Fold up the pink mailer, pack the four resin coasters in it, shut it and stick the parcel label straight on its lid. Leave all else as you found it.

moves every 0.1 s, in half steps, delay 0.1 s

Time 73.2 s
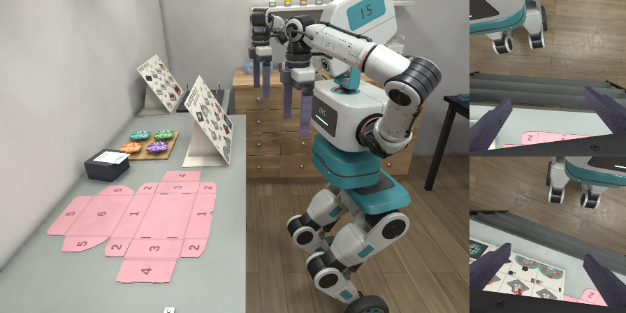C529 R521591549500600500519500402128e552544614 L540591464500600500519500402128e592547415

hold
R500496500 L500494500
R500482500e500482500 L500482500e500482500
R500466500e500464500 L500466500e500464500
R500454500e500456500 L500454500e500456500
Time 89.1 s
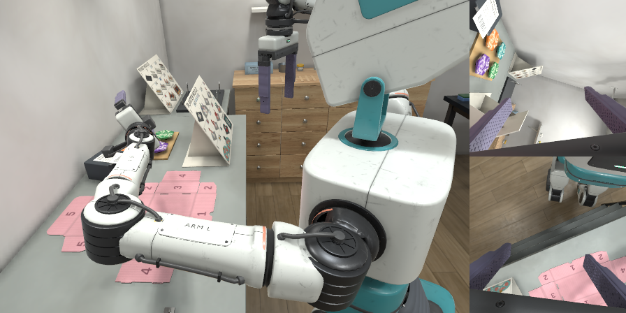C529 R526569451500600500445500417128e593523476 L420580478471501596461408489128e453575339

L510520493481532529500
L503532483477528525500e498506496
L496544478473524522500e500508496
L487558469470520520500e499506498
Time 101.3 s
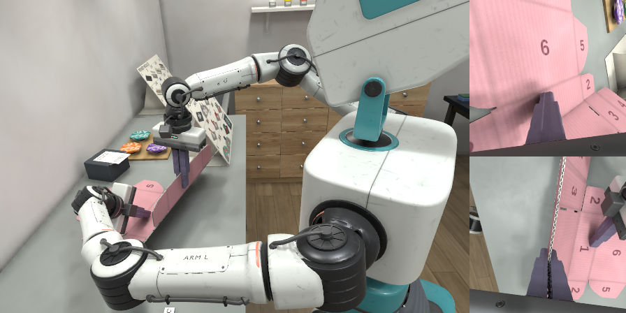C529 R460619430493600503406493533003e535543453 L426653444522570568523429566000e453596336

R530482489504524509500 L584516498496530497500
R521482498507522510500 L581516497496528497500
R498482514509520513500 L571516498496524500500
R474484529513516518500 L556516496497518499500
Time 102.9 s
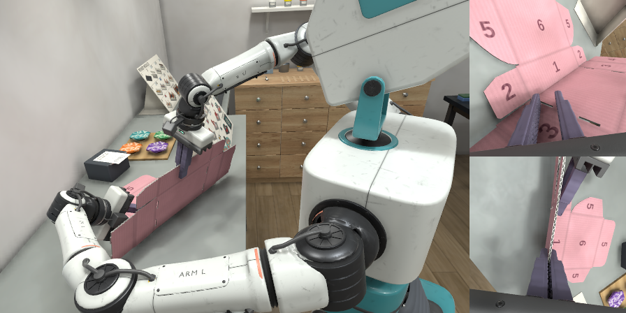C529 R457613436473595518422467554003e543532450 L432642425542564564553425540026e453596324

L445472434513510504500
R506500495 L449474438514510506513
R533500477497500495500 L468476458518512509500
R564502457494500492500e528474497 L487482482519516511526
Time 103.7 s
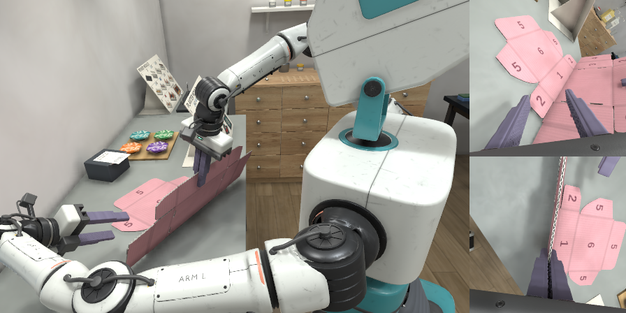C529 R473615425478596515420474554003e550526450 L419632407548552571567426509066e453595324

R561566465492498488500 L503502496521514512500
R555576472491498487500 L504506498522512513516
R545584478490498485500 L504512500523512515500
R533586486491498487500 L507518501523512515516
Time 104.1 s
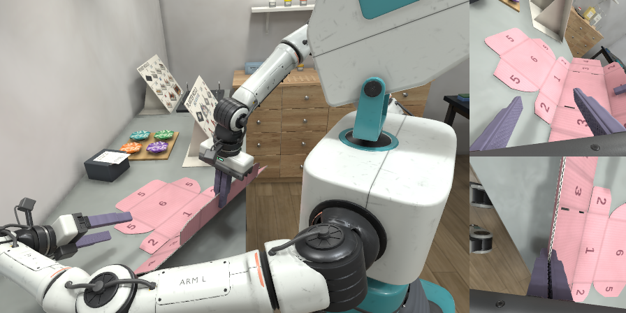C529 R486628417485598510418482554003e549526450 L419632406550544574574433490096e453598324

R521578494491498487500 L509522504522512518500
R513566498491498487500e465538511 L510530506522512518516
R505548502491500487500 L510534506523512520500
R501532502492500488500 L510536506521510519500
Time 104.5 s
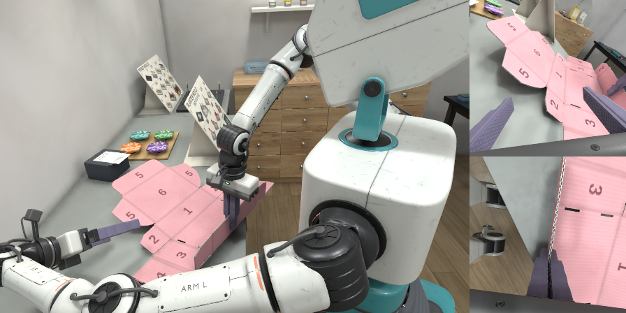C529 R492645415494600504416493553003e542534452 L421637407552538577580447472128e454603325

R499516503496500491500 L506524504511506513500
hold
hold
hold
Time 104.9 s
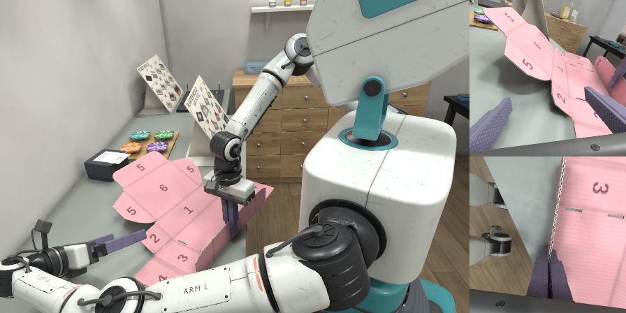C529 R492649416500600500415500553003e539538454 L422642408552535578583458463128e455606326

L515500526502502499500
L533498553501504497500
L539498565500506496500
L538500562500506496500
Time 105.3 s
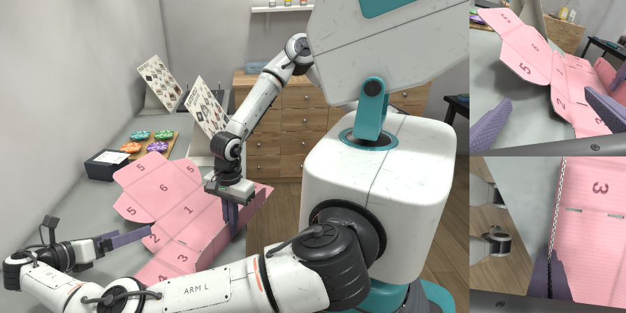C529 R492649416500600500415500553003e539538454 L426642413554534577582457462128e455607327

L538500562501506497500
L538500562501506497500
L536498563501506497500
L536494558501506497500
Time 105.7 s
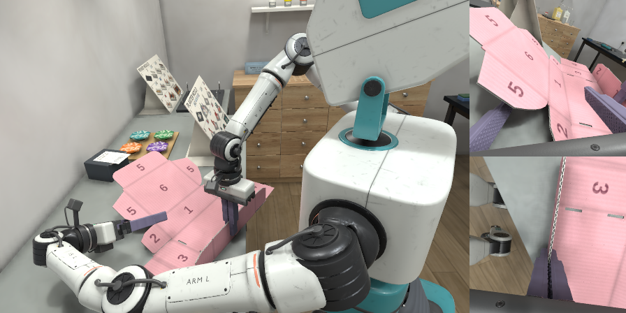C529 R492649416500600500415500553003e539538454 L434642427558533574579455458128e456608335

R498502501 L534476528502506499500
R495502503 L534458496502508504490e491486455
R491500504500502500500 L538456481502508513500e487484437
R488500508500506500500 L544468485504510518463
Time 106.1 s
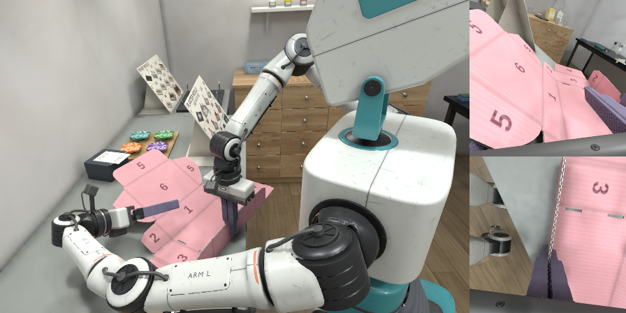C529 R491649416500600500415500553003e539538454 L442637433562532571577456453128e456607336

R484502513499510498500 L543492492507512523500
R481502516499512498500 L538516499510514529460
R479500517500512500500 L525532505513514531470
R479500517500510500500 L513542512513514531460
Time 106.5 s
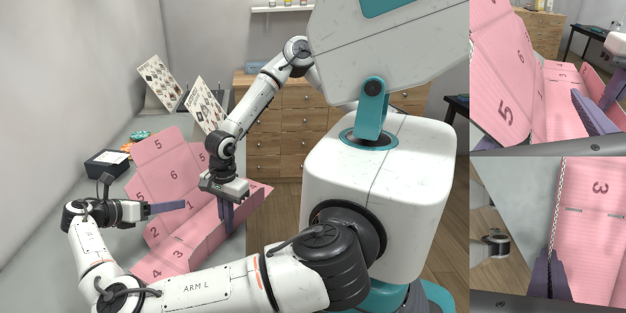C529 R488649418501600500419501558003e538540455 L451634432562540568579472445070e455606327

R484502513500508500500 L499544516515510530460
R489500510501506502500 L494542519514506529479
R493500508501504502500 L490528516509502518500
L488510513
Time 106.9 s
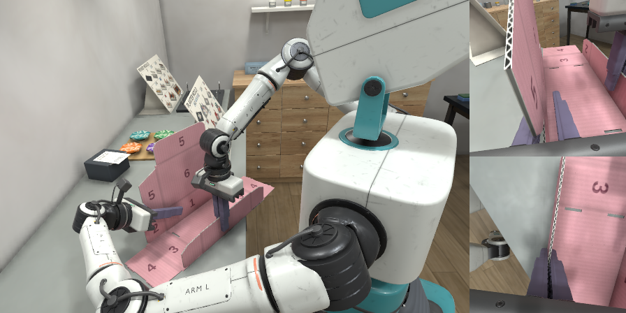C529 R485649420501600500422501562003e537541456 L451642435556546568578497437019e456609327

L492502506
L496500502500500500500
hold
L500500500500500500481
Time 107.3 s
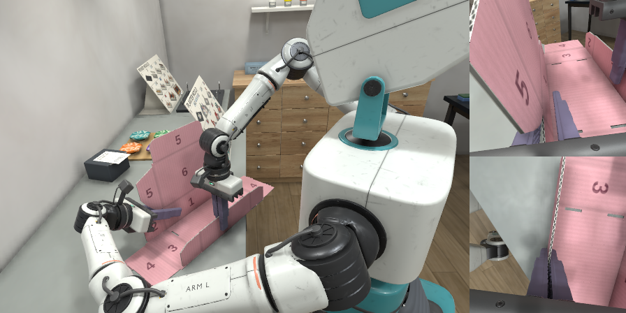C529 R485649421500600500422500563003e538541456 L450644437556547569578500437019e456609329

hold
hold
hold
hold
L499500498
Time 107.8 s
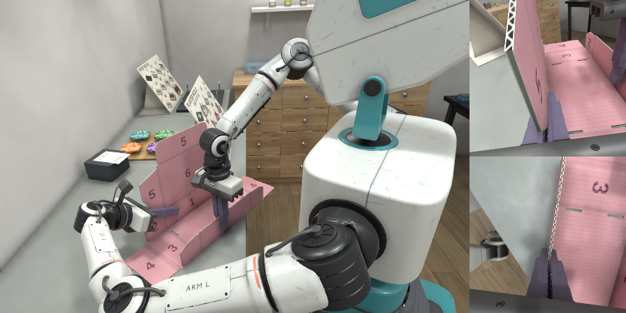C529 R485649421500600500422500563003e538541456 L450644437556547569578500437003e456609330

hold
hold
R500502500500500500523
hold
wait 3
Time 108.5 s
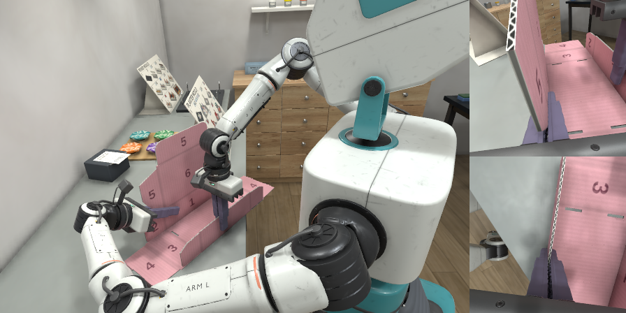C529 R485649421500600500422500563009e538541456 L450644437555547569578500437002e456609329

hold
hold
hold
R496490502502500504500
R493472504505500506500
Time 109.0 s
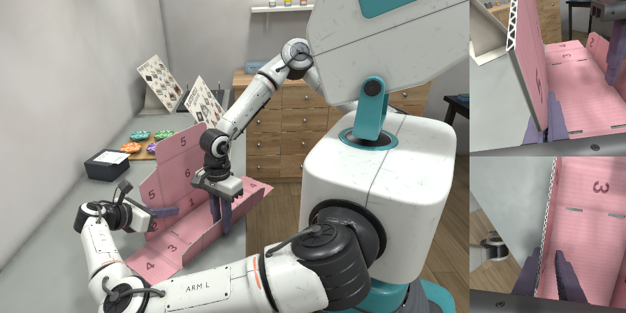C529 R485649421500600500422500563026e537541456 L449644437555547569578500437002e456609329

R491460504506500508500
R492458506506500508500
R486468512508500512500
R473486522512500514500
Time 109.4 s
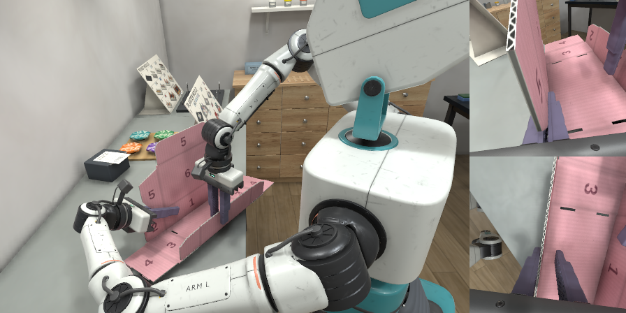C529 R483641422493600505422492563026e541536454 L450644436556547569578500437002e456609329

R462502530514500515500
R457512535515500517500
R459524534515500521500e489502479
R459532534516500523500e486510480
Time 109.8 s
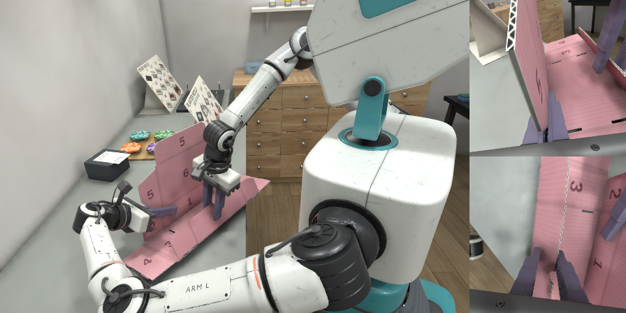C529 R477642427483598514423478561029e541534450 L447644437553547571579503439002e456609329

R462526530514502520500e486510480
Re492504484
R487478513503504510500e511492513
R508440503496502509500e538478544
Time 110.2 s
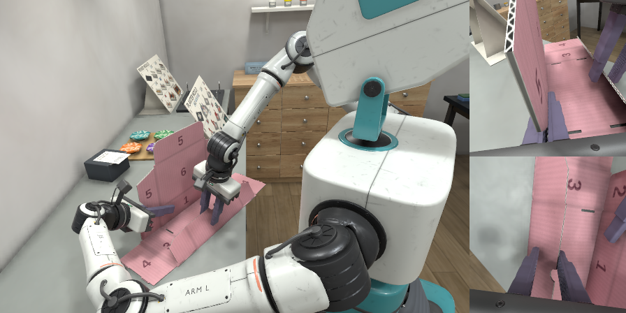C529 R475647429478596517424472558031e539536449 L446643438550547573581506441003e456609327

R532420502488502508510e563466560
R555426502482500504509e580466567
R575452507476498501500e589478576
R588478519474496502500
